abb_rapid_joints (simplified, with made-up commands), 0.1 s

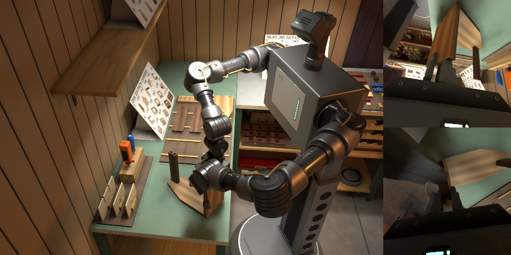R joints 94 -9 -110 92 -69 2 156, 431 50 192, 1 0 -100, 57 -82 0, 18. L joints 91 30 -112 97 -40 27 47, 474 82 228, -27 -58 -77, 90 -44 1, 0. Torso joints 908. Base. Camera 745 919 1264, -19 -74 -65, -96 27 -3
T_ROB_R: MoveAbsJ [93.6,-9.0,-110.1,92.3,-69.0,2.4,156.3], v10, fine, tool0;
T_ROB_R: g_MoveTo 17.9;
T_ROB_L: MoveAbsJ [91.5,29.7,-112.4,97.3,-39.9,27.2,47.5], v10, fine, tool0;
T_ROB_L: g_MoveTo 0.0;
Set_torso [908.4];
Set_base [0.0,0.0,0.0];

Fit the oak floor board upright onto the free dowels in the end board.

T_ROB_R: MoveAbsJ [92.4,-9.8,-111.3,90.5,-68.6,2.6,155.3], v100, fine, tool0;
T_ROB_R: g_MoveTo 0.0;
T_ROB_L: MoveAbsJ [89.9,28.2,-113.5,95.5,-39.9,26.2,46.8], v150, fine, tool0;
Set_torso [905.5];
